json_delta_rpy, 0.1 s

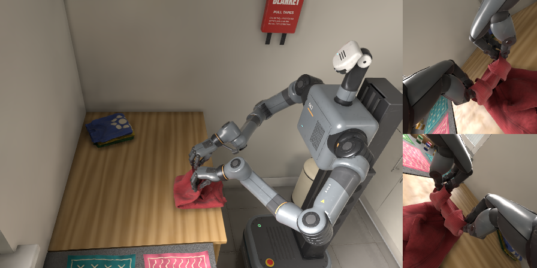R 583 -55 129, 31 0 -95, 88 38 29, 0, tips 17 35 124, 24 51 125, 6 52 126, -13 47 121. L 587 63 130, 31 0 -95, -89 37 -29, 0, tips 15 -36 123, 24 -51 125, 6 -51 126, -13 -48 121. Base. Camera 742 921 1156, -13 -75 -65, -99 11 8

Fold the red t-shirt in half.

{"right": {"position": {"x": -8.5, "y": -0.4, "z": -4.8}, "rotation": {"roll": 0.0, "pitch": -1.2, "yaw": 0.0}}, "left": {"position": {"x": -8.9, "y": -0.1, "z": -4.4}, "rotation": {"roll": 0.0, "pitch": -1.2, "yaw": 0.0}}}
